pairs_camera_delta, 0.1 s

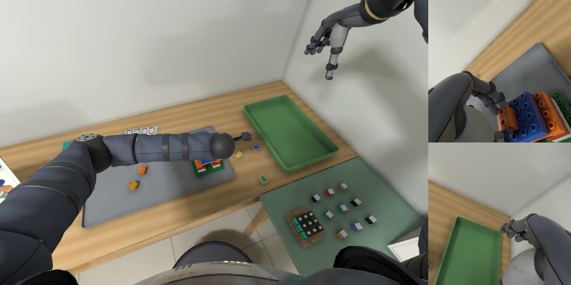R 266 -206 442, 0 59 81, -7 -80 59, 96, tips 15 -12 123, 21 106 124, 4 106 125, -13 107 122, -28 104 102. L -41 33 670, -16 56 81, 42 78 -46, 24, tips 13 -26 124, 24 -65 126, 5 -65 124, -10 -43 56, -22 -42 51. Camera 667, 0 -59 -80

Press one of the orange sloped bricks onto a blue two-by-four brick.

R: position x=+0 y=-2 z=+3 rotation rx=-0.2 ry=+0.1 rz=+0.1 | L: position x=-1 y=+5 z=+6 rotation rx=-0.7 ry=+0.1 rz=+0.1 grip=-15 thumb thumb_x=+2 thumb_y=-15 thumb_z=-4 index index_x=-1 index_y=+9 index_z=-3 middle middle_x=+0 middle_y=+6 middle_z=-2 ring ring_x=+0 ring_y=+0 ring_z=+0 little little_x=+0 little_y=+0 little_z=+0
